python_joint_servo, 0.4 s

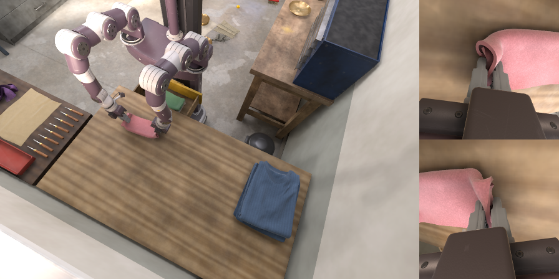R joints -3 70 -5 112 -96 -21 92, 418 -93 829, -1 36 -93, 12 -93 -36, 12. L joints -2 66 2 118 -57 -23 63, 393 106 828, 10 -34 -94, 8 -94 34, 11. Torso joints 796. Base. Camera 705 518 1884, -35 -10 -93, -43 90 7
right.servo_j([-0.044, 1.229, -0.091, 1.951, -1.680, -0.368, 1.614])
right.gripper.move(0.012)
left.servo_j([-0.028, 1.149, 0.042, 2.067, -0.990, -0.409, 1.099])
left.gripper.move(0.011)
torso.move(0.796)
base.move(0.000, 0.000, 0.000)

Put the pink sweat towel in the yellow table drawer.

right.servo_j([-0.035, 1.077, -0.069, 2.103, -1.631, -0.358, 1.596])
right.gripper.move(0.008)
left.servo_j([-0.042, 1.030, 0.025, 2.180, -1.078, -0.386, 1.168])
left.gripper.move(0.006)
